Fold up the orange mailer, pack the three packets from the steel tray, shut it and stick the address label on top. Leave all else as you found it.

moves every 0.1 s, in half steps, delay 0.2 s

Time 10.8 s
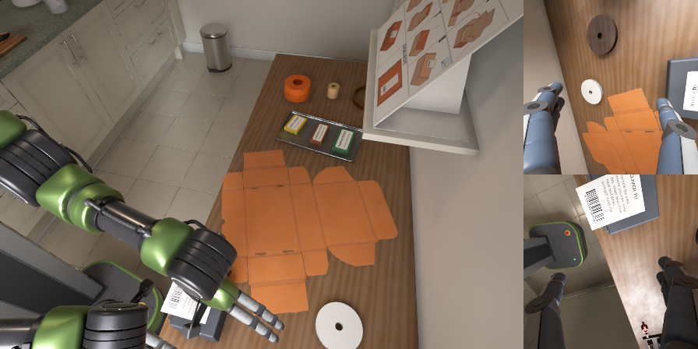C553 R433663274500600500589500454126t500425646i512574647m488574647e365585263 L485659283542588478422548541126t500575645i512426647m488426647e398596328

R494498499 L497498500
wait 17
R502494499502504496500t500501500i500499500m500499500 L497494502500496500500t500499500i500501500m500501500
R532474498504520479500t500503501i500498501m500498501 L503476510493474501500t500497501i500503501m500503501
R560452496507540461500t500510504i500492503m500492503 L508458519485450504500t500489504i500509503m500509503
R569432494512556447500t500504500i500496500m500496500 L511444527482432506500t500495500i500505500m500505500
R555422492515562442500i500497499m500497499 L512436528482424506500t500494499i500507499m500507499
R527420492517564444500 L508434527483424508500t500499500i500500499m500500499
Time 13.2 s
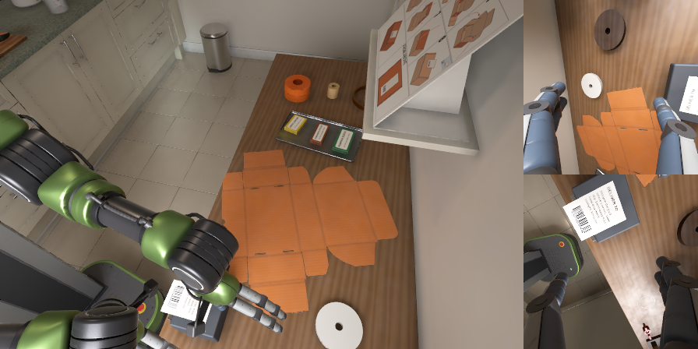C553 R440659274513599501581490442121t500431648i512569648m488569648e362588262 L486655285545587481416548525121t500569648i512431648m488431648e398597329

R497418490518562445500t500505499i500495499m500495499 L506434523485424507500t500488502i500509502m500509502
R466420489519560450500i500497499m500497499 L502434519488426507500t500498499i500503499m500503499
R439420487517558451500t500507499i500493499m500493499 L498434517488426507500t500497498i500506499m500506499
R418418486518558452500t500502500i500498500m500498500 L493434513488426507500t500500499i500497499m500497499
R401414484518556455500t500511502i500490502m500490502 L489436511488426507500t500491501i500506501m500506501
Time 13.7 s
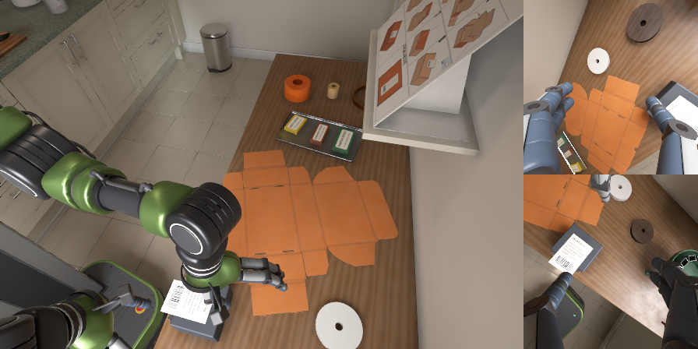C553 R444642272550587498540475412111t500436646i512564647m488564647e341606259 L489642290547588497415544472105t500561647i512440648m488440648e399597332

R391406482519552457500t500505500i500495500m500495500 L482436506489426509500t500499499i500502499m500502499
R386400478519550457500t500507499i500492499m500492499 L478438502489426509500t500493499i500510499m500510499
R386388475521550455500t500507499i500492499m500492499 L473440498489428509500t500493499i500509499m500509499
R389378473524548456500t500505500i500496500m500496500 L469442494489428509500t500493500i500505500m500505500
R398366471528546455500t500502500i500497500m500497500 L463442491487428510500t500482499i500513500m500513500
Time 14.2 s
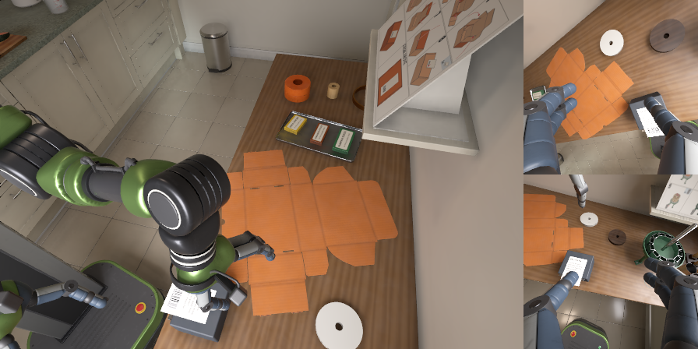C553 R425623268571568484496482402091t500445646i512554647m488554647e309619260 L486629292539591512440535429093t500555646i512446647m488446647e399597332

R409366472529542456500t500504500i500495500m500495500 L460444488486426511500t500495500i500505500m500505500
R438402480522530467500 L455446485484426512500t500496498i500505500m500505500
R466446489t500504500i500495500m500495500 L451448480483428511500t500498493i500505494m500505494
Rt500504500i500496500m500496500 L447450478482428512500
Rt500516498i500487499m500487499 L446452477480430513500t500496493i500504493m500504493
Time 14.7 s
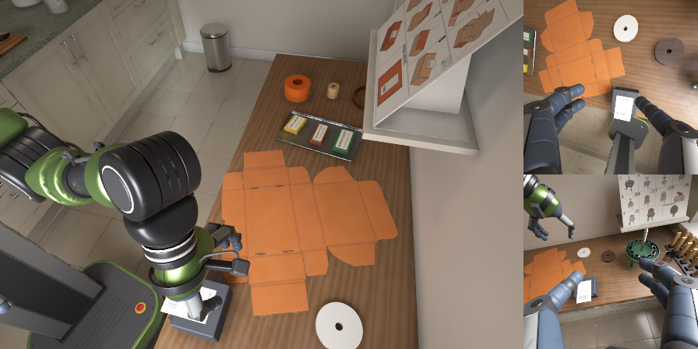C553 R407599263582551473466505406078t500452646i512547646m488547646e285621260 L478618290523595520482524405071t500544645i512456647m488456647e399597330

R498498501t500503500i500497500m500497500 L444454478480430513500t500496493i500504493m500504493
Rt500498500i500502500m500502500 L440454476478430515500t500495493i500504493m500504493
L439456477478430515500t500495493i500504493m500504493
Rt500496500 L440460479478434515500t500495495i500504494m500504494
L458472485485452510500t500497499i500502499m500502499
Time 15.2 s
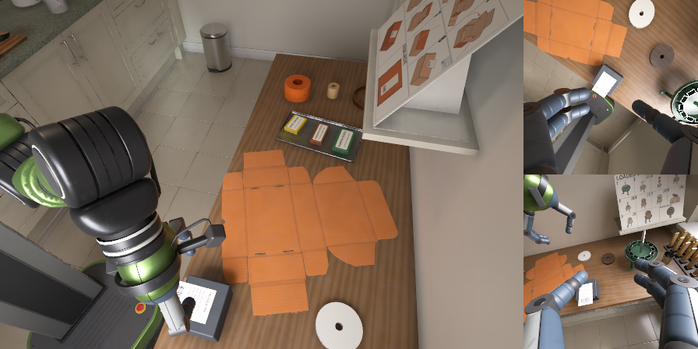C553 R406597262582550472464507407067t500457646i512542646m488542646e284621260 L467608285505599513530511405054t500536633i512465635m488465635e396599329

L475484491t500493498i500505499m500505499
L490494497497490502500t500498499i500502499m500502499
Lt500495497i500505497m500505497
Lt500502500i500500499m500500499
L498498501
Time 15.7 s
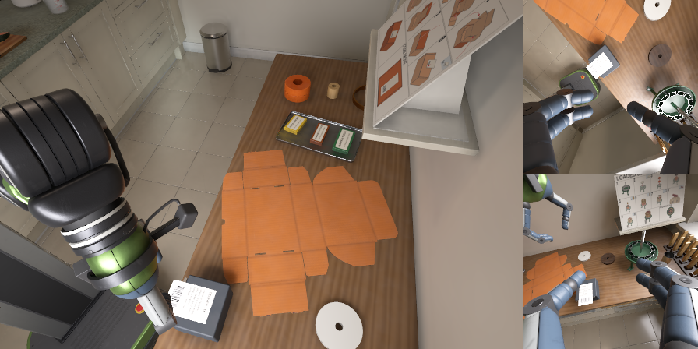C553 R406597262582550472464507407072t500455646i512544646m488544646e284621260 L460604282497600505553505416042t500529629i512470631m488470631e393600328

hold
hold
R494498502 L496496501
hold
L496496501
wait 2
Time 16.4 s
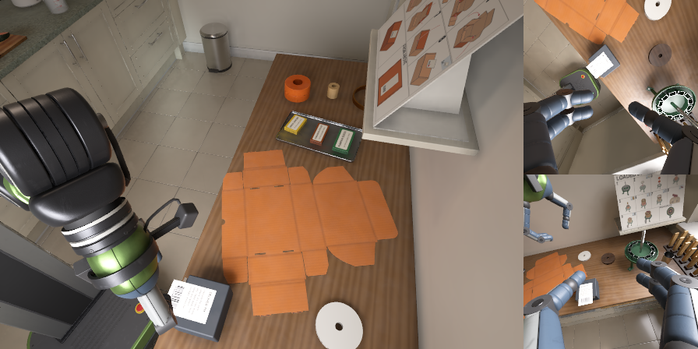C553 R406597263582550472464507407072t500455646i512544646m488544646e283621260 L460604282497600505553506416044t500531629i512470630m488470630e393600328

hold
B502502503
B508507512
B517515526
B526523539
B534530550
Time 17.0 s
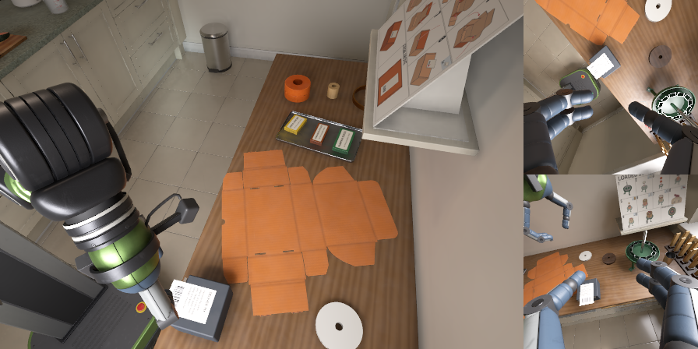C553 R407597264583549474466507406072t500455646i512544646m488544646e286621260 L461603285497600505554506416044t500531629i512470630m488470630e395600330

B539536559
B543540567
B545543571
B546544573
B545543571
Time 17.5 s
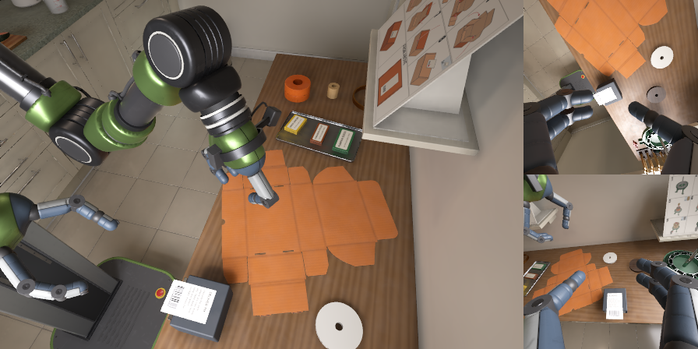C553 R442598295586550491485507401072t500455646i512544646m488544646e323621266 L491604326496600504570506429044t500531629i512470630m488470630e415600357

B543541568
B540537562
B535532554
B528525543
B520518531
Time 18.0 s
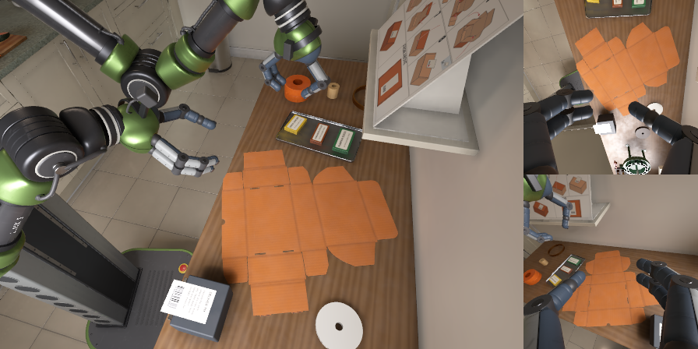C553 R474597345586550513512506401072t500455646i512544646m488544646e366621285 L513604388495600503586506450044t500531629i512470630m488470630e432600397

B512510518
hold
hold
hold
hold
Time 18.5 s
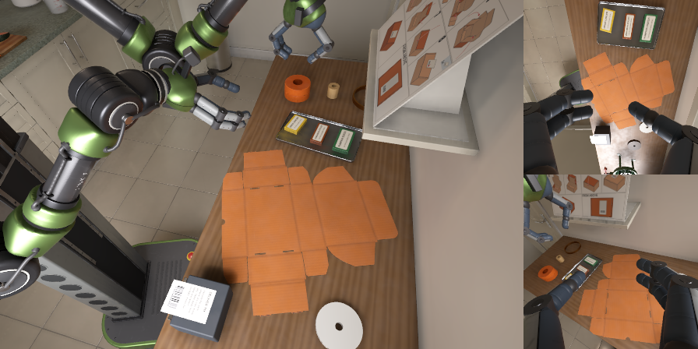C553 R483597367584550522522506403072t500455646i512544646m488544646e381621296 L517604413495600502591505459044t500531629i512470630m488470630e435601414

hold
hold
hold
hold
hold
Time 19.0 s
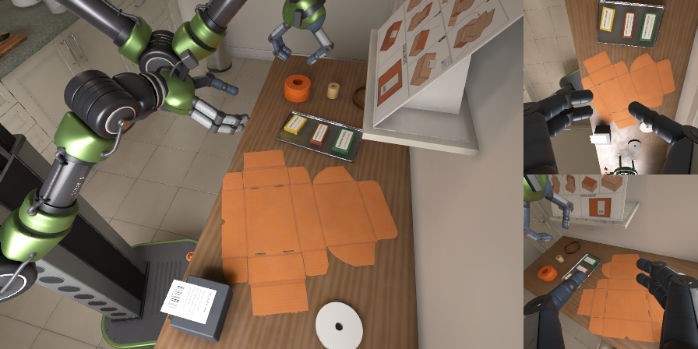C553 R483597366584550522522507403072t500455646i512544646m488544646e382621296 L517604412495600502591506459044t500531629i512470630m488470630e436600414

hold
hold
hold
hold
R498500501 L498500501
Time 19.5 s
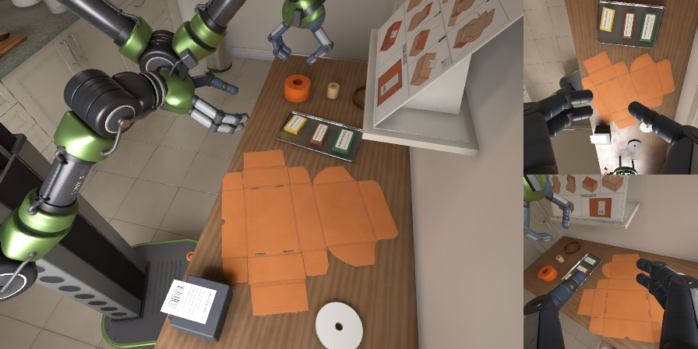C553 R482597365584549522522507403072t500455646i512544646m488544646e382621296 L516603412495600502591506459044t500531629i512470630m488470630e436600414

R497504500e501506502 L497504500e500506500
R496514498e501516502 L496512498e500514500
R496524498e501526502 L496524498e503526500
R497534500e502538503 L497534500e503536500
R497544500e501546502 L497546500e503544500
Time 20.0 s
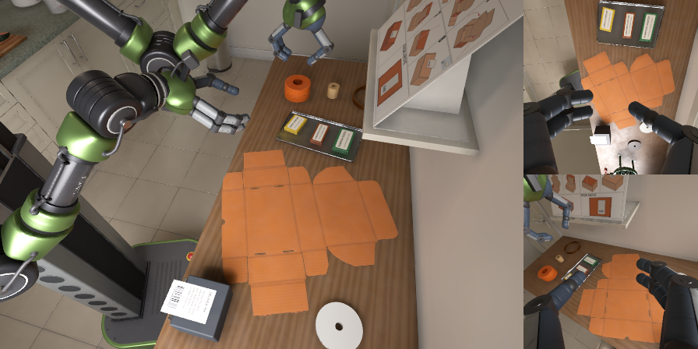C553 R483598366584550522522507403072t500455646i512544646m488544646e382622296 L517605412495600502591506459044t500531629i512470630m488470630e436601414

R497554500e500552500 L497554500e500552500
R497564500e495554497 L497564500e497558500
R497564500e496554498 L497562500e497558500
R497562500e496554498 L497560500e497556500
R497554500e501554502 L497552500e500552500
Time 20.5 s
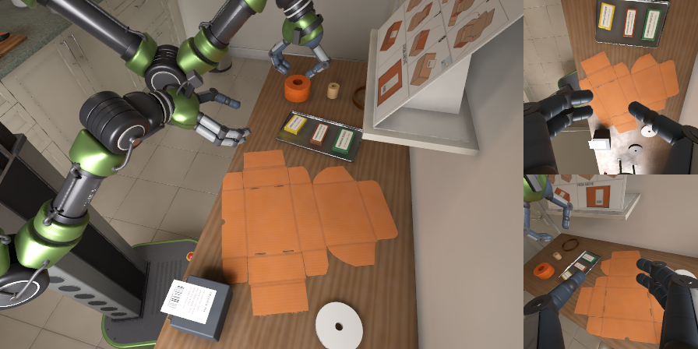C553 R482608366584550522522507403072t500455646i512544646m488544646e381631295 L517615412495600502591506459044t500531629i512470630m488470630e435611414

R497552500e501554502 L497552500e503552500
R499552498e502554503 L499552498e503552500
R499554498e501554502 L499554498e500554500
R497552500e501554502 L499552498e502552499
R497550500e502554503 L497550500e503552500
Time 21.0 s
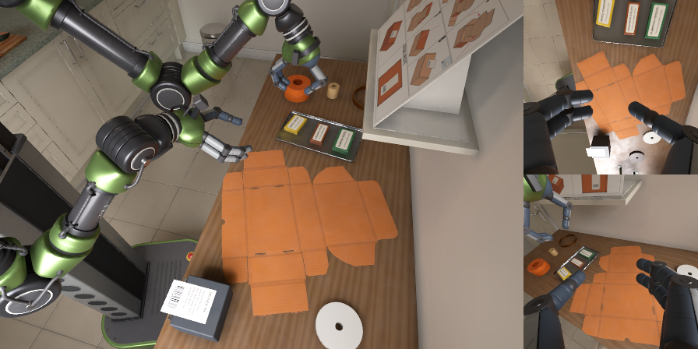C553 R482620366584549522522507403072t500455646i512544646m488544646e381642295 L517627412495600502591506459044t500531629i512470630m488470630e435622414

R497552500e501554502 L497552500e500552500
R497552500e501554502 L497550500e500552500
R497552500e501554502 L497550500e503552500
R497554500e501554502 L497552500e500554500
R497552500e502554503 L497552500e503552500
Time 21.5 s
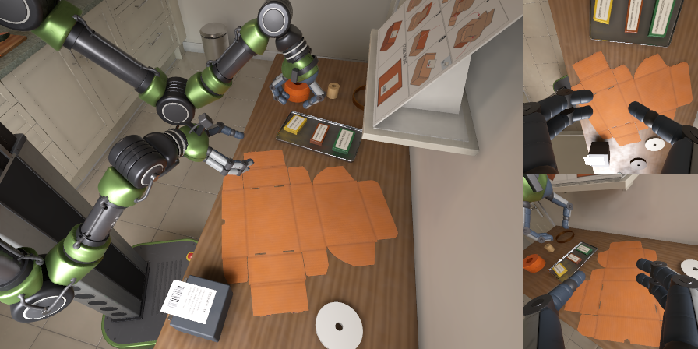C553 R482631366584549522522507403072t500455646i512544646m488544646e381653295 L517638412495600502591506459044t500531629i512470630m488470630e435633414

R499554498e501554502 L497554500e500554500
R499550498e502554503 L497550500e503552500
R499552498e501554502 L497552500e502552499
R497552500e501554502 L499552498e502552499
R497552500e501554502 L499552498e502552499
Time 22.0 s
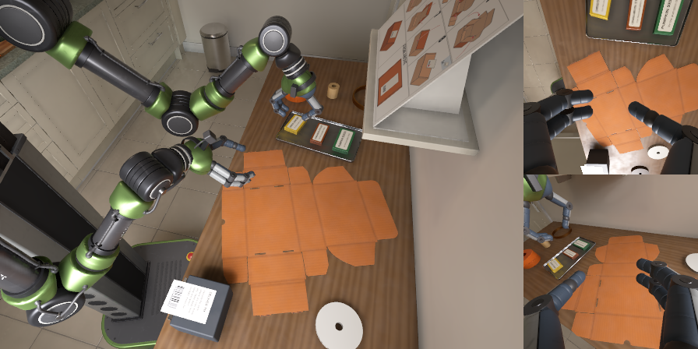C553 R482643366584550522522507403072t500455646i512544646m488544646e381664295 L517649412495600502591506459044t500531629i512470630m488470630e435645414

R497552500e502554503 L497550500e503552500
R497552500e502554503 L497550500e503554500
R497552500e502556503 L497552500e503554500
R497554500e501556502 L497554500e500556500
R497554500e501556502 L499554498e500554500
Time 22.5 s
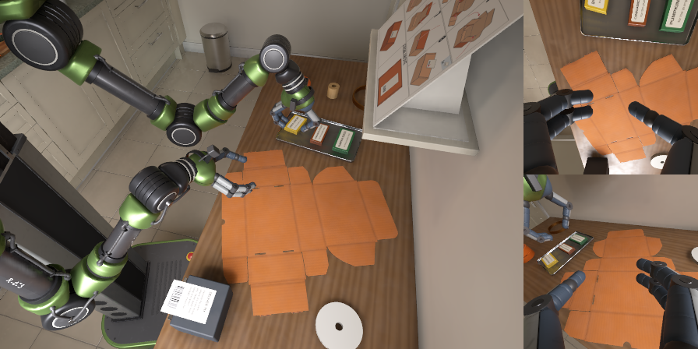C553 R482654366584550522522507403072t500455646i512544646m488544646e381676295 L517660412495600502591506459044t500531629i512470630m488470630e435656414

R499554498e501554502 L499554498e500554500
R499548498e505554503 L499548498e503552500
R499540498e511554507 L497540500e507548499
R497530500e511544507 L497528500e506538501
R498518501e507528505 L497518500
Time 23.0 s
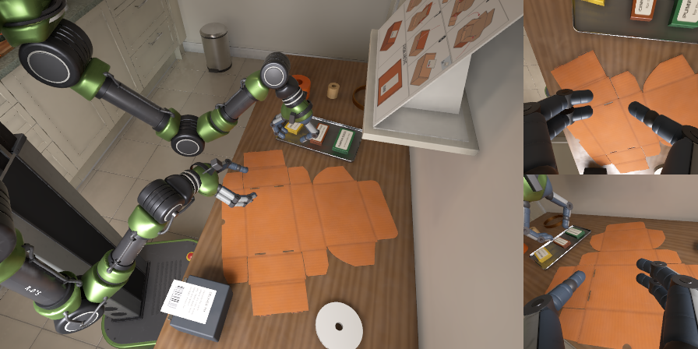C553 R482665366584550522522507403072t500455646i512544646m488544646e381687295 L517671412495600502591506459044t500531629i512470630m488470630e435667414

hold
R497502500
hold
hold
hold
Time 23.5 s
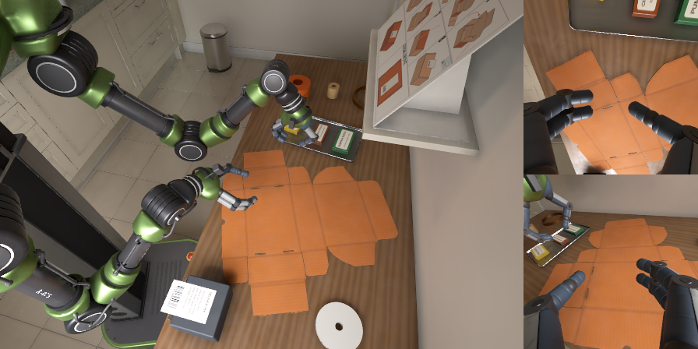C553 R482669366584549522522507403072t500455646i512544646m488544646e382693296 L517675412495600502591506459044t500531629i512470630m488470630e436672414

B502500500
B509500500
L500500500 B514500500
B513500500
hold
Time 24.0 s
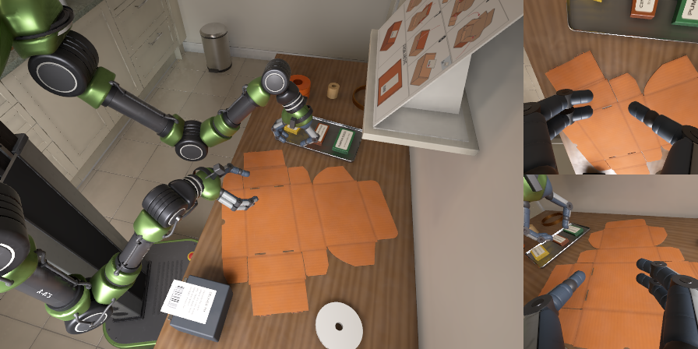C553 R484669366584549522522507403072t500455646i512544646m488544646e383693296 L518675412495600502591505459044t500531629i512470630m488470630e437672414

hold
hold
hold
hold
hold
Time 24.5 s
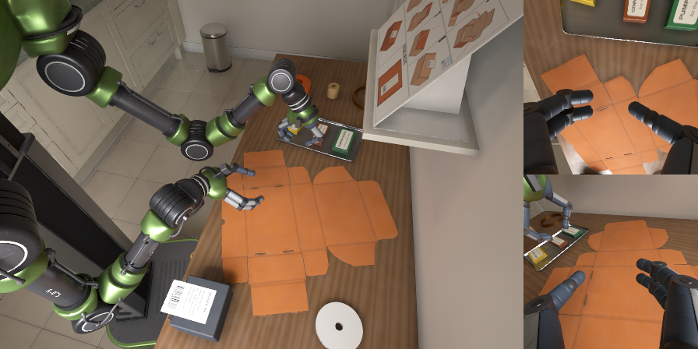C553 R486669366584549522522507403072t500455646i512544646m488544646e386693296 L521675412495600502591505459044t500531629i512470630m488470630e440672414

hold
hold
hold
hold
hold
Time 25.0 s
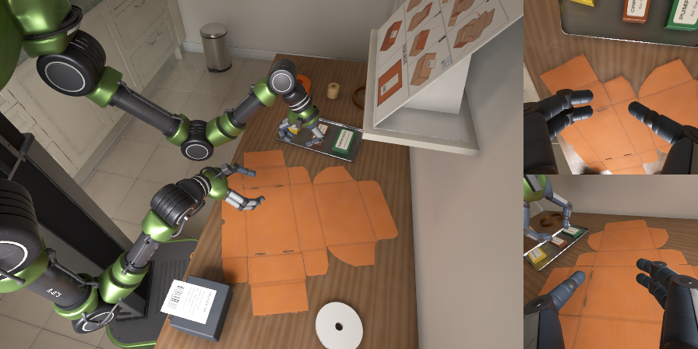C553 R487669366584550522522507403072t500455646i512544646m488544646e386693296 L522676413495600502591506459044t500531629i512470630m488470630e440672414

hold
R498554491 L541534491502496503500
R498608481500502500500 L585568481502492506500
R497648477 L618592475505488509500
R499650476 L628596475505486509500
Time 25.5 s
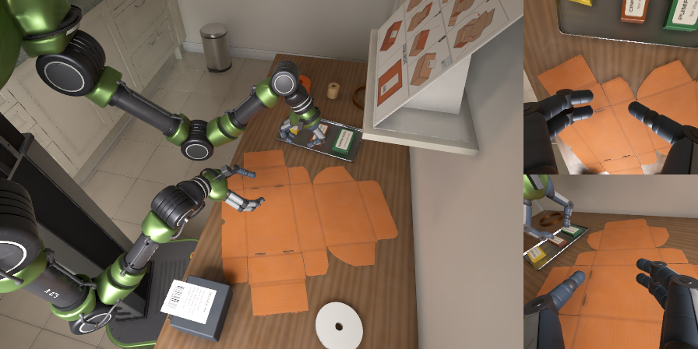C553 R487673366584550522522507403072t500455646i512544646m488544646e385693296 L525678412494600503591507460044t500531629i512470630m488470630e441672414

R496624482 L632582483503488508500
R497588490 L627568489502488506500
R496550495 L610558494502490503500
L587554497502492503500
L554540498
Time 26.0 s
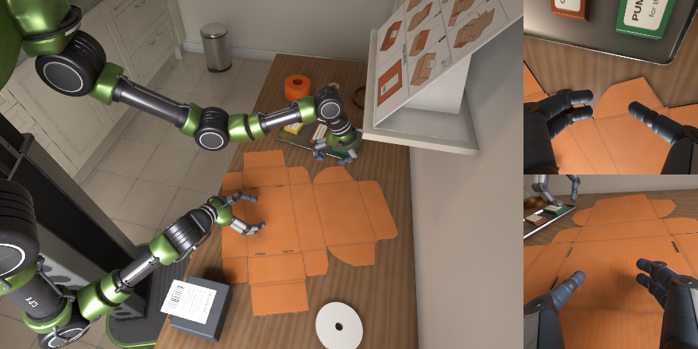C553 R487699362584550521521507402072t500455646i512544646m488544646e373690288 L551696408486599504594515468044t500531629i512470630m488470630e456657411

hold
Rm500502501
R497508502502500503500
hold
Rm500503501
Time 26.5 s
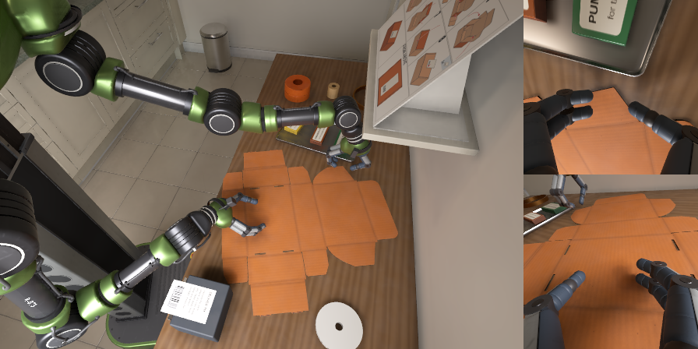C553 R487700362585549521521505402071t500455646i512544646m488543646e372690287 L560702408484599504594516471044t500531629i512470630m488470630e466640410

hold
R497508500
Rm500503501 L498500501
hold
Rm500504501 L500500500
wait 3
Rm500505500 L496508498502500499500
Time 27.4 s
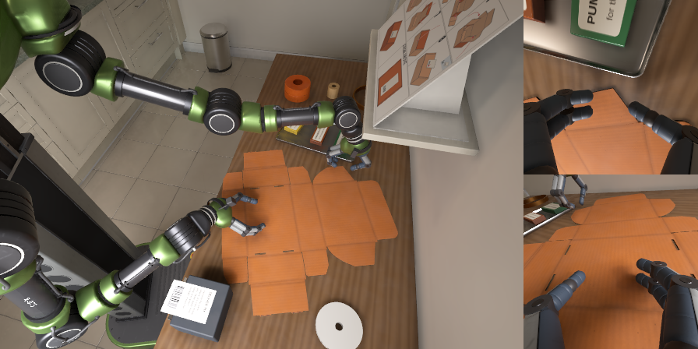C553 R487700362585549521521506402071t500455646i512544646m488543647e372690287 L561702408485599504594516471044t500531629i512470630m488470630e466640410

L493518498
L493518498
hold
Rm500506500
hold
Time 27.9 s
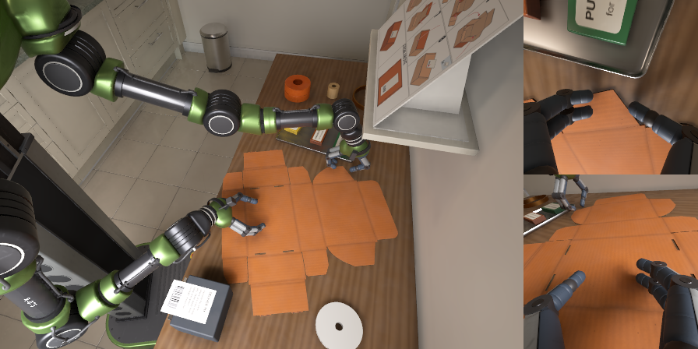C553 R487700362585549521521506402072t500455646i512544646m488543647e372690287 L560705408485599505594516471044t500531629i512470630m488470630e465641410

hold
R497510500 L494500499
R497512500 L489500499
Rm500506501 L484500500
Rm500507501 L484500500
L487492500499502498500
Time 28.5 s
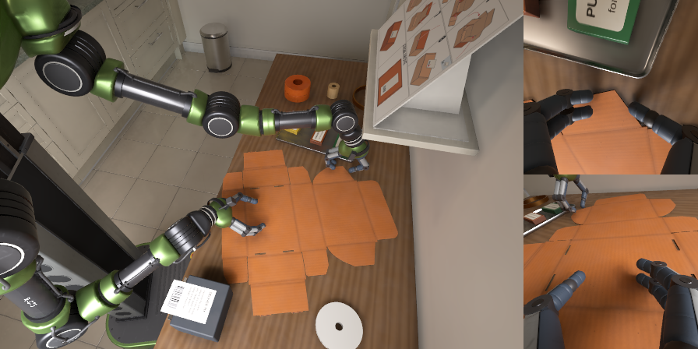C553 R487700362585548521521506402072t500455646i512544646m488543646e372690287 L559705408485599505594515471044t500531629i512470630m488470630e465643410

L493484501
L494476499498502497500
L496474498t500498500
hold
Rm500508500
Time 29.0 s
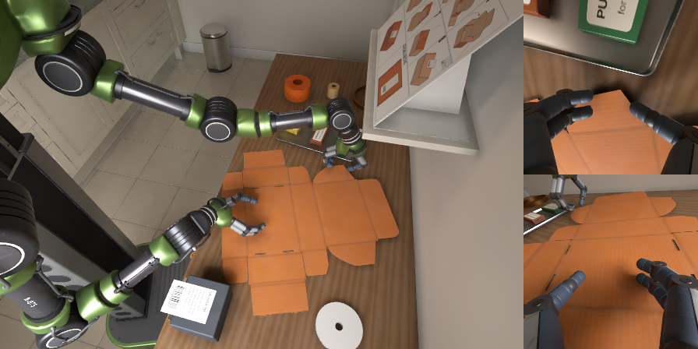C553 R487700362585548521521505402072t500455646i512544646m488544647e372690287 L558703408487599504594514470045t500533630i512470630m488470630e462647410

Lt500497499
hold
R497512500 Lt500496499
hold
Rm500508501 L496488498500502497500t500496499
L493470498499502496500t500496499
L489450499498504491500
L483436498497504490500
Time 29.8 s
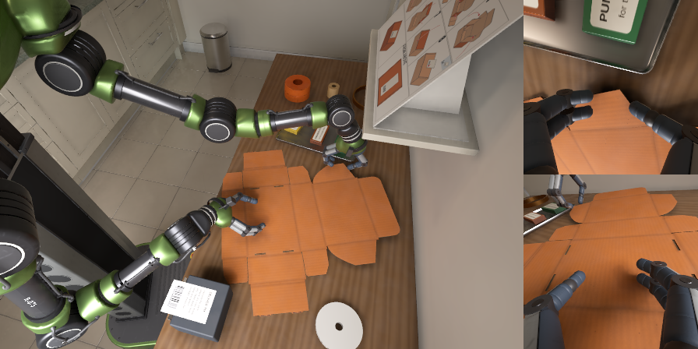C553 R487700362585548521521505402072t500455646i512544646m488544646e372690287 L558701408488599504594513470045t500532630i512470630m488470630e462648411

L478428497497506490500
L472424497497506490500t500496498
L469424496497508490500t500501500
L463428499495508491500
L469440499497508492500t500503501
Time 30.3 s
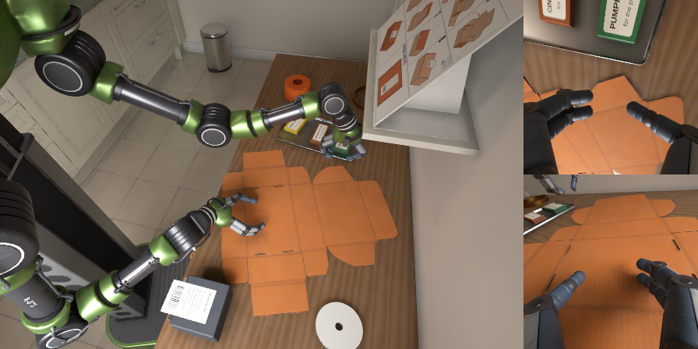C553 R487700362585548521521505402072t500455646i512544646m488545647e372690287 L555688408495600502594506467041t500528629i512470630m488470630e458654411

L479462499
hold
hold
hold
Rm500507500
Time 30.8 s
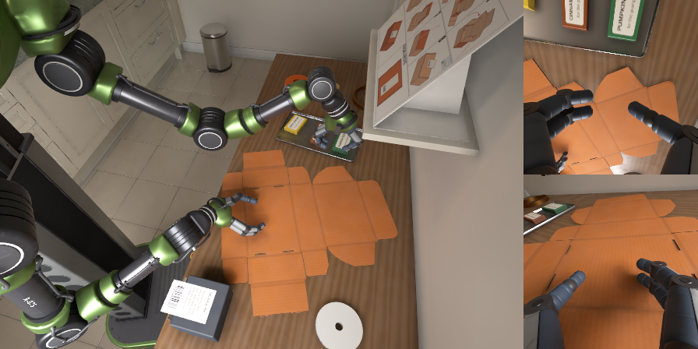C553 R487700362585548521521505402072t500455646i512544646m488545647e372690287 L549678407500600501593500463044t500531630i512470630m488470630e455658412

L500506500
L509538498502494509500
Rm500506500 L522574498505490516500
L533598497507486522500
L540604499507488522500
L544598501505490516500
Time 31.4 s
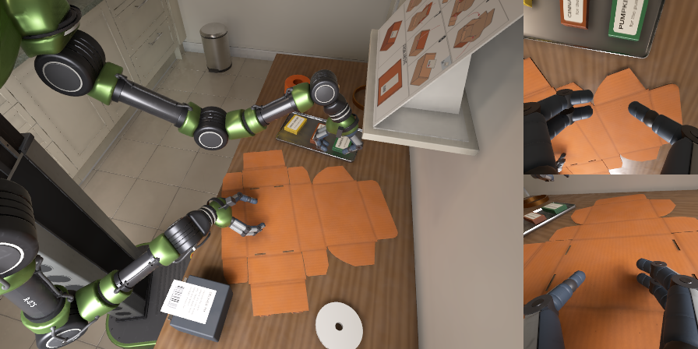C553 R487700362585548521521505402072t500455646i512544646m488545647e372690287 L551683407496600501594505465044t500531630i512470630m488470630e456656412

Rm500506501 L544584501
L530564502
L514544502
L498526501
L490510500
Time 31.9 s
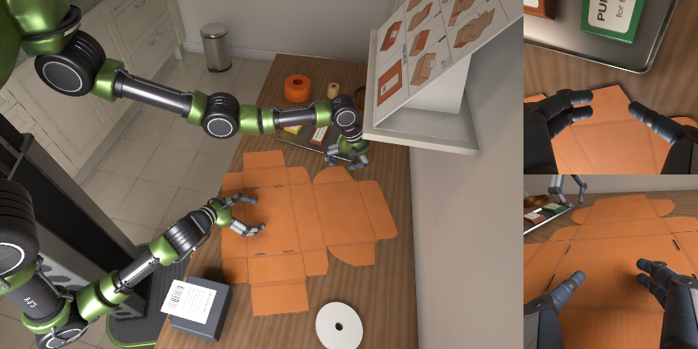C553 R487700362585548521521505402072t500455646i512544646m488544646e372690287 L559702408484599504594516471044t500531630i512470630m488470630e465642410

L483504498
L482500496
L486492498
L492484499499502498500
L493478498
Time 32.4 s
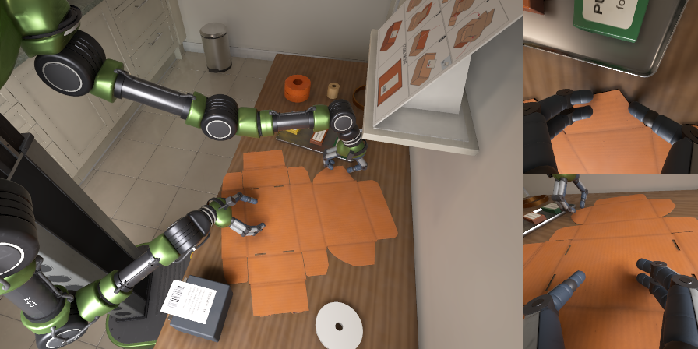C553 R487700362585548521521505402072t500455646i512544646m488545647e372690287 L558705408485599504595515471044t500532630i512470630m488470630e463646410

L495474497499502496500t500496499
hold
Lt500495498
L496496498
Lt500495498
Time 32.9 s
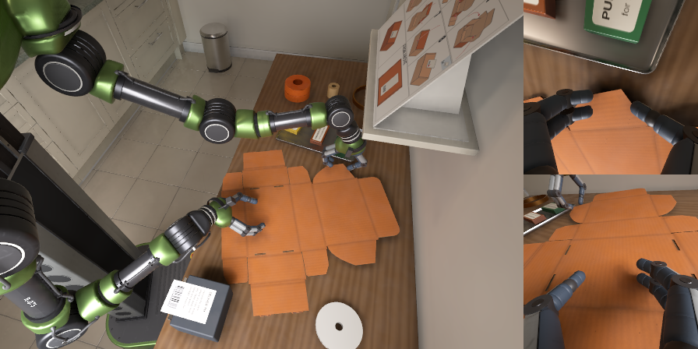C553 R487700362585548521521505402072t500455646i512544646m488545647e372690287 L557701408487599504595513471046t500534630i512470630m488470630e461649411

Lt500495498
Lt500495499
L495486497499502498500t500495499
Rm500505501 L490460497498504494500
L482434496497506490500t500495499
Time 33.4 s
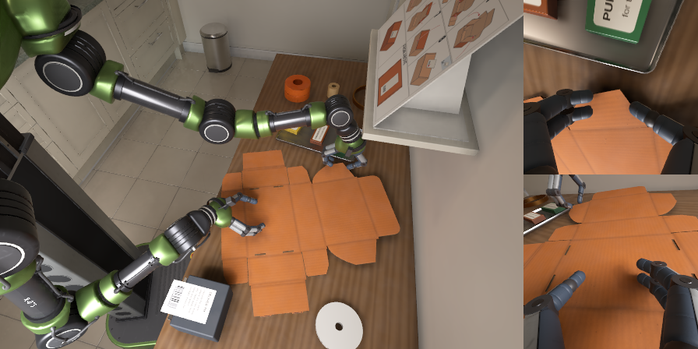C553 R487700362585548520521505402072t500455646i512544646m488545646e372690287 L557701408488599504595513471045t500532629i512470630m488470630e461649411

Rm500504501 L473414495494506487500
L463406496494508487500
L453402496494510487500
Rm500503501 L456420496497510490500
Rm500502501 L470450498498508494500t500498499
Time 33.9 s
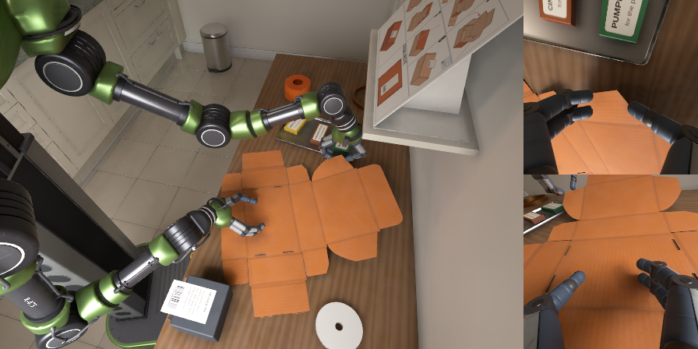C553 R487700362585548520520505402073t500455646i512544646m488546647e372690287 L554688408495600501595505468043t500530629i512470630m488470630e457655411

hold
Lt500499500
Rm500501501
Lt500499500
Rm500500501 L494492499t500501500
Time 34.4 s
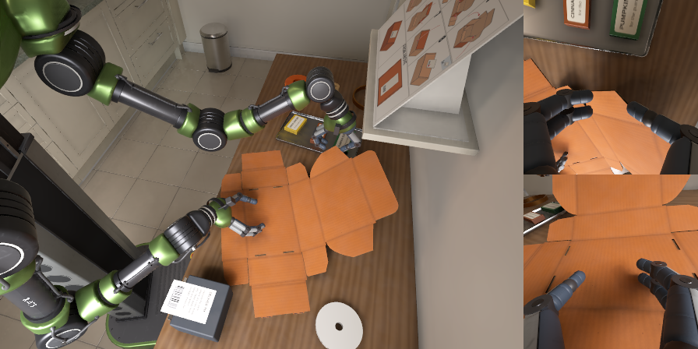C553 R487700362585549520520505402073t500455646i512544646m488546647e372690287 L549678407500600500593500464042t500529629i512470630m488470630e454659412

L472468497498504497500
Rm500499501 L442440495497506492500
L411418494494512487500
L389412491493516485500
Rm500498501 L372422489493520485500
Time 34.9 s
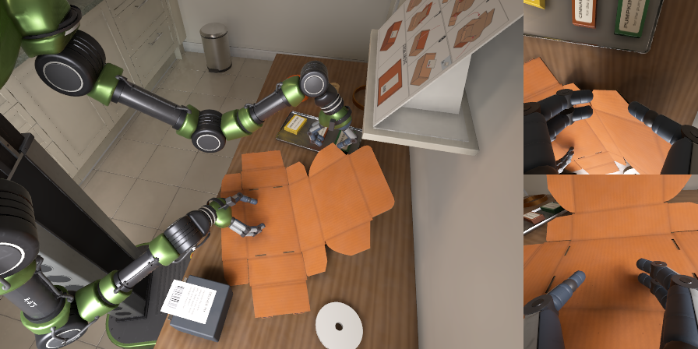C553 R487700362585549520520505402073t500455646i512544646m488546647e372690287 L543672407502600499592497462044t500531630i512470630m488470630e453660412

L362436490495520484500
Rm500497501 L353458489498522484500
L348476488498524484500
L345498488500526487500
Rm500496500 L348516488504526492500
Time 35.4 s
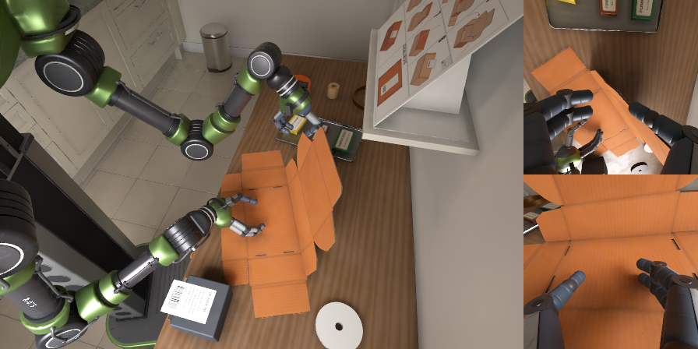C553 R487700362585548520520505402073t500455646i512544646m488546647e372690287 L517658405515599494585484450044t500531629i512470630m488470630e441672414

L355534487507524499500
L364546490509522505500
R500512503m500496501 L383554491509520508500
Rm500495501 L407552492507518509500
L439536494
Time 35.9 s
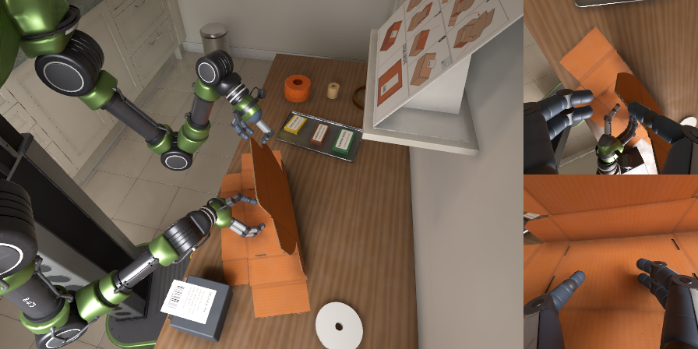C553 R487700362585548520520505402073t500455646i512544646m488546646e372690287 L487662403519598494574482436043t500530629i512470630m488470630e422684414

L470520498504506505500
Rm500495501
L504498499501500502500
Rm500495501 L538476503496494498500t500500501
L576454506492486496500
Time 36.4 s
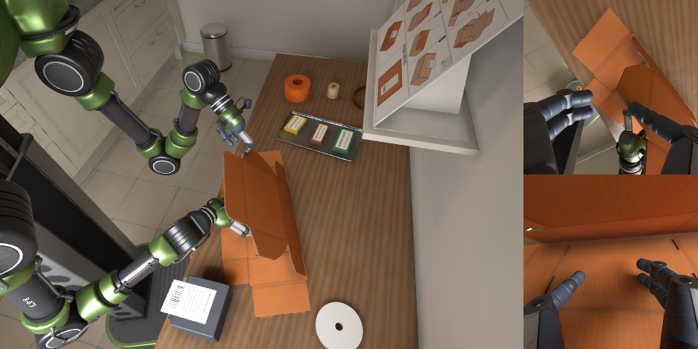C553 R487700362585548520520505402072t500455646i512544646m488545646e372690287 L477668402515599496570486430043t500530629i512470630m488470630e410688413

Rm500495501 L616444511489480493500
L642446512489476493500t500501500
Rm500495501 L658462513493474501500
L665478512496472508500
L665502512500474516500
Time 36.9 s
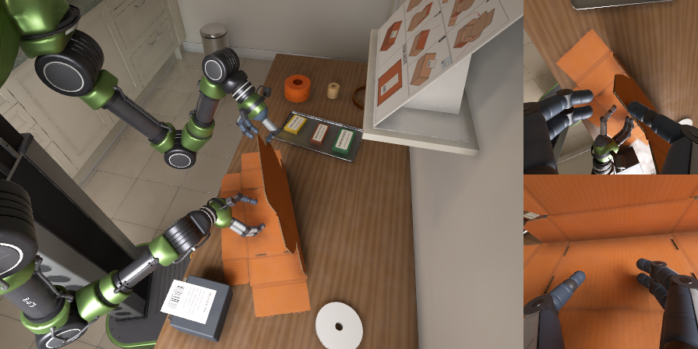C553 R487700362585548520520505402072t500455646i512544646m488544647e372690287 L496659403518598493577481440044t500531630i512470630m488470630e425682414

L658520513501476517500
L635536516503480513500
L611542524503486508500
L588544537503494500500
L568542551500500497500
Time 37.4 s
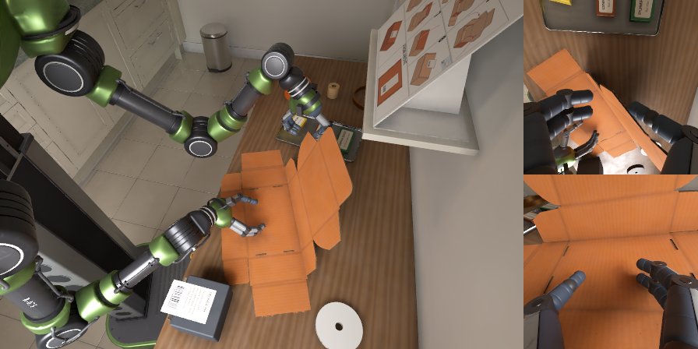C553 R487700362585548520520505402072t500455646i512544646m488544647e372690287 L528661406508599494588490454044t500531630i512470630m488470630e445668414

Rm500497501 L522526564
L472508568499504496500
L421496558501508494500
L386494537501514492500
Rm500498501 L366496514501518489500
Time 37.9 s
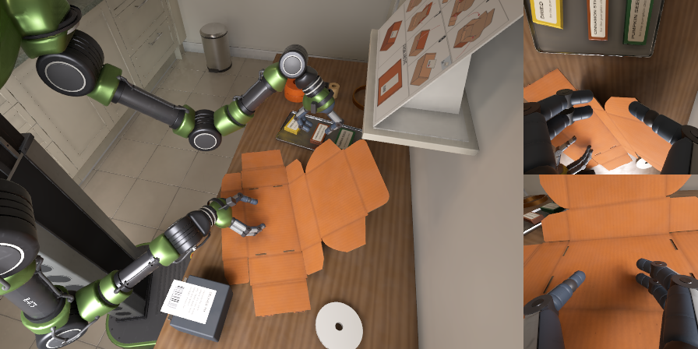C553 R487700362585548520520505402072t500455646i512544646m488543647e372690287 L535667417509599495588489454044t500531630i512470630m488470630e447665419

L358496500501522489500
L355498494501524489500
L361498492503524490500
L399498495501518494500
Rm500499500 L443500496
